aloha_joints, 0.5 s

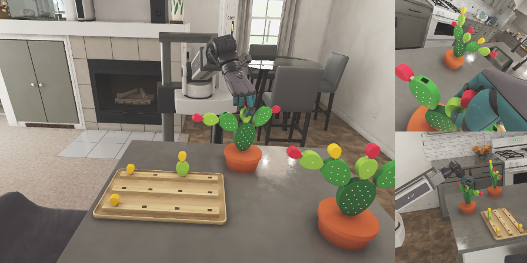R joints -1 111 70 15 -75 -10, 662 79 211, -2 14 -99, 97 25 1, 12, tips 15 33 121, 25 60 122, 8 60 122, -8 29 64, -17 31 57. Torso joints 625. Base. Camera 1416 -187 507, -89 12 -43, 13 99 2
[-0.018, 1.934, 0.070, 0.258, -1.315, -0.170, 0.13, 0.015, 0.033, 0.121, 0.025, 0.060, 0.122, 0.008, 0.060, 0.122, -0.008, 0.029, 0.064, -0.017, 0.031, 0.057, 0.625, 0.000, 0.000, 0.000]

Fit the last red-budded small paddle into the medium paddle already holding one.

[-0.019, 1.933, 0.070, 0.258, -1.316, -0.170, 0.14, 0.015, 0.032, 0.121, 0.025, 0.060, 0.123, 0.008, 0.061, 0.122, -0.008, 0.029, 0.064, -0.016, 0.030, 0.057, 0.625, 0.000, 0.000, 0.000]
